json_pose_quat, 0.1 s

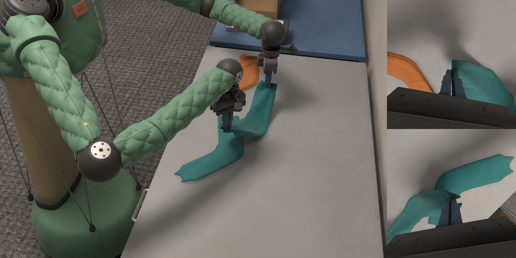R 702 -135 893, 1 1 -100, -68 -73 -1, 2. L 790 158 893, 0 1 -100, 20 -98 -1, 4. Base. Camera 960 -1402 1919, -22 74 -63, 96 28 -1
{"right": {"position": [0.702, -0.135, 0.893], "rotation": [0.005, -0.930, 0.368, -0.003], "gripper": 0.002}, "left": {"position": [0.790, 0.158, 0.893], "rotation": [0.004, -0.995, -0.103, -0.002], "gripper": 0.004}, "base": [0.000, 0.000, 0.000]}

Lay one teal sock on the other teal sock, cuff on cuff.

{"right": {"position": [0.679, -0.188, 0.891], "rotation": [0.005, -0.936, 0.352, -0.003], "gripper": 0.000}, "left": {"position": [0.760, 0.110, 0.891], "rotation": [0.001, -0.993, -0.120, 0.000], "gripper": 0.006}}
